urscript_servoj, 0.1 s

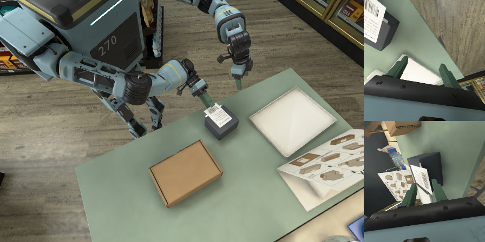R joints 77 -16 -118 69 -158 91 35, 486 82 872, 83 -25 -50, -47 17 -87, 39. L joints 72 36 -67 85 -124 84 51, 564 240 938, 26 4 -97, -13 99 1, 80. Torso joints 511. Base. Camera 714 -398 1703, -31 36 -88, 83 56 -7
servoj([1.3517, -0.2729, -2.0681, 1.1959, -2.7560, 1.5938, 0.6037]) # right
rq_move(165) # right
servoj([1.2521, 0.6261, -1.1738, 1.4780, -2.1684, 1.4707, 0.8918]) # left
rq_move(69) # left
set_torso([0.511])
set_base([0.000, 0.000, 0.0000])

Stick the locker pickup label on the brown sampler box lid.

servoj([1.3496, -0.2721, -2.0695, 1.1892, -2.7578, 1.5860, 0.6020]) # right
set_base([0.000, 0.000, -0.0003])
